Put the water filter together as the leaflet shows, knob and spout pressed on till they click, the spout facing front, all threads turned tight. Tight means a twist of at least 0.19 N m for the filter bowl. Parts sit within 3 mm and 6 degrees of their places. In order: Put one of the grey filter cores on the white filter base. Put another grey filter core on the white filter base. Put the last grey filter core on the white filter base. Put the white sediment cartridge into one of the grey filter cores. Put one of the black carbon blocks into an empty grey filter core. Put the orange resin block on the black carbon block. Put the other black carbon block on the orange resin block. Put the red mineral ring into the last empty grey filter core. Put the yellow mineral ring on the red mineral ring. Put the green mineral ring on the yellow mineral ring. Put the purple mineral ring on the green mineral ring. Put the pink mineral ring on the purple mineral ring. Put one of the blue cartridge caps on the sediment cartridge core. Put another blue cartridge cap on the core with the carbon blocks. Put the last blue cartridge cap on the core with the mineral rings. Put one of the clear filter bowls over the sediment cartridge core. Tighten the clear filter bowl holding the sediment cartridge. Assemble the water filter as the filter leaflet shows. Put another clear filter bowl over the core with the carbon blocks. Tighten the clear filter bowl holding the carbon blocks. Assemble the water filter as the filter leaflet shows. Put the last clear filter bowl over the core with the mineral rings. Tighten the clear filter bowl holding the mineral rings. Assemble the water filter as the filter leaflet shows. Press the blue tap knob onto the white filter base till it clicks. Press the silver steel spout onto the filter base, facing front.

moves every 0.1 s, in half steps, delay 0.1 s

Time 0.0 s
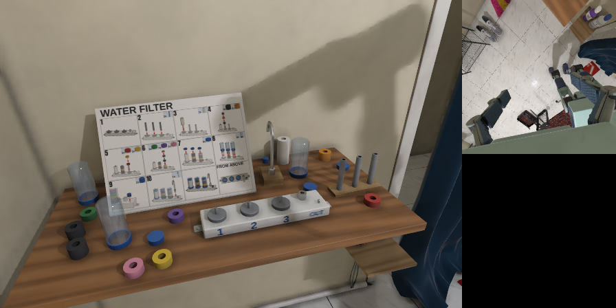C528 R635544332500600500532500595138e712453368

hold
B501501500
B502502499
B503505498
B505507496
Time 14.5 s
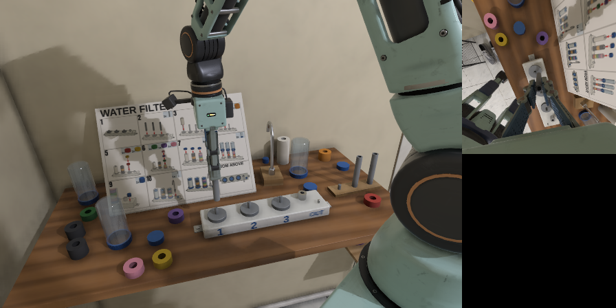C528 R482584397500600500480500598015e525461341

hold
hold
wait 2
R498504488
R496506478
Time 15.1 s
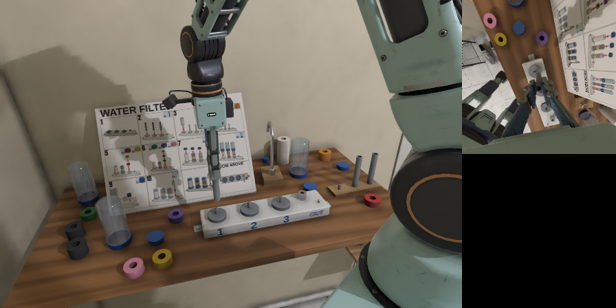C528 R482584397500600500480500598015e525461341

R497506480
R500508489
R501514496
R500516500
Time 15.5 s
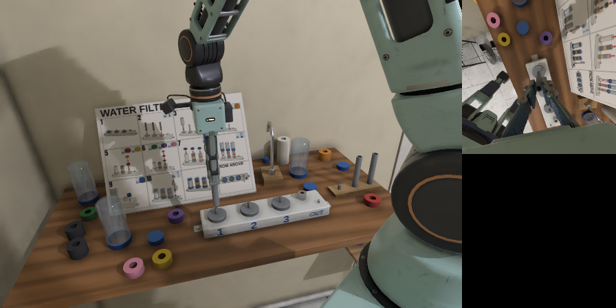C528 R482586394500600500480500598015e524461340

R498516501
R500516500
R500520500
R500522500
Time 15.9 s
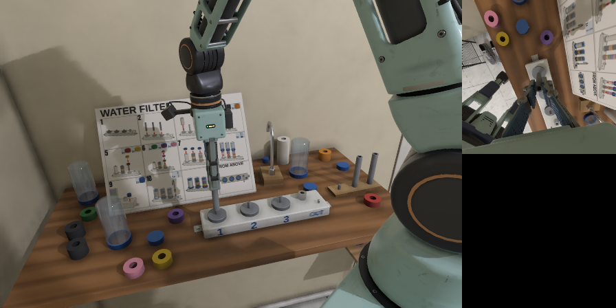C528 R482590394500600500480500598015e523462342

R500516500
hold
hold
R500502500500500500521
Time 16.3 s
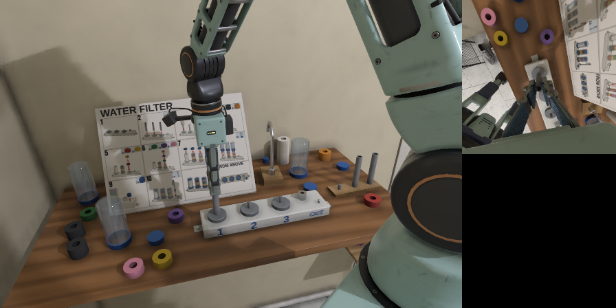C528 R482592394500600500480500598015e522463343

hold
hold
hold
hold
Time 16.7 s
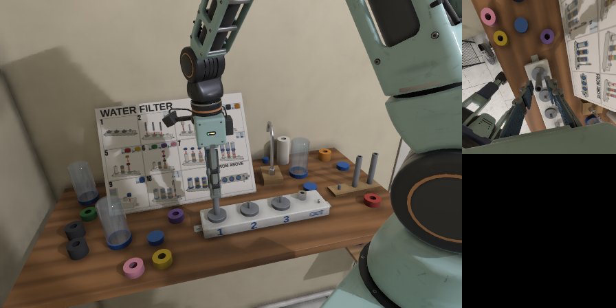C528 R482593394500600500480500598036e522463343

hold
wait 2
R500474500
R505448502
R524426508
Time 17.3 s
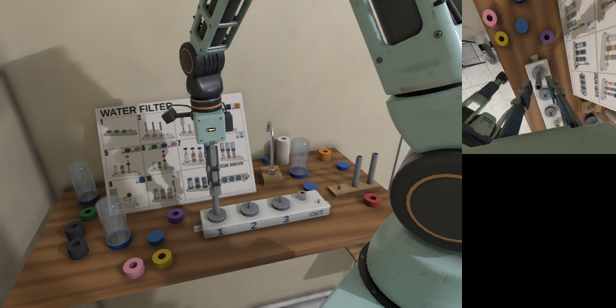C528 R482587394500600500480500598036e524461341

R546418515
R571432526
R590456532
R599478535
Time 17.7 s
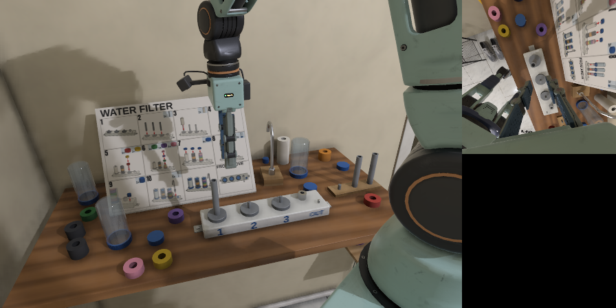C528 R497573399499600500480500598036e536456335

R605492537
R605502537
R605506537
R605510537
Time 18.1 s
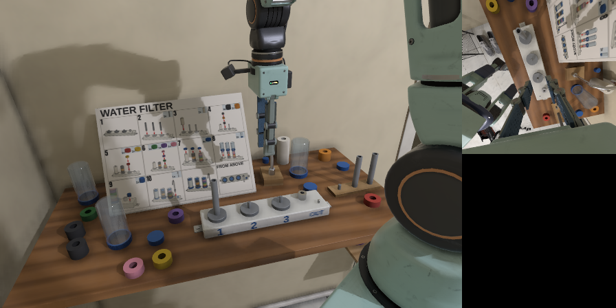C528 R519572407499600500480500598036e542455336

R605514537
R605516537e504508524
R602516536
R602518536
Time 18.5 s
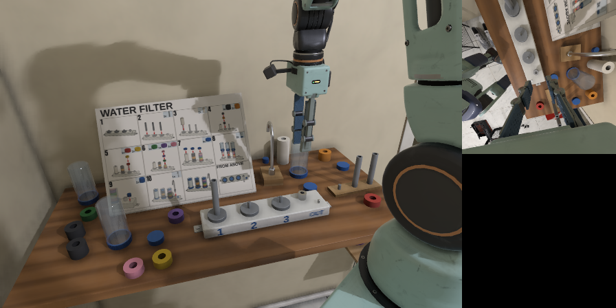C528 R539575414499600499480500598036e543456340

R603520538501502497500
R603520538
R602520536
R601522534
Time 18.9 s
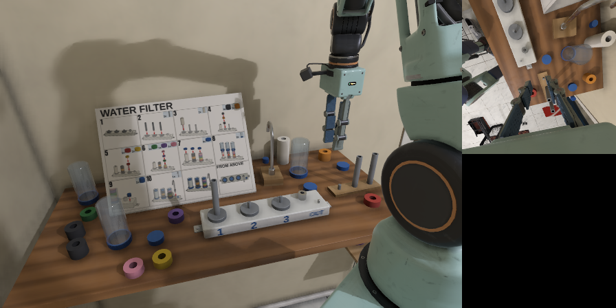C528 R562579422500600499481501598036e546459350

R594522532
R571516526
R544510516
R522504507
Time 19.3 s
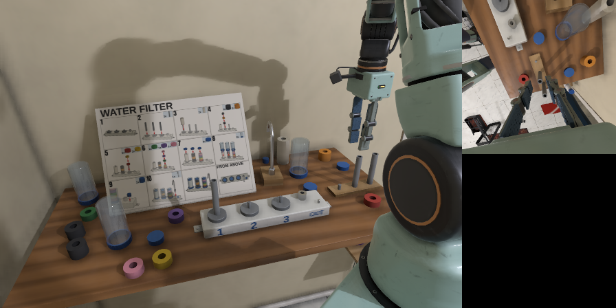C528 R580583428500600499481501598036e552465361

hold
hold
hold
hold
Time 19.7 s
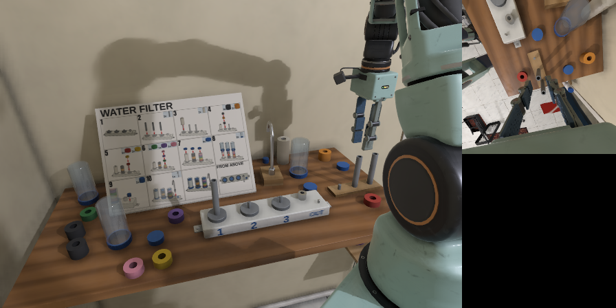C528 R581584428500600500481500598036e552465361

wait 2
R499524498
R499548498
R500562500
R500560500
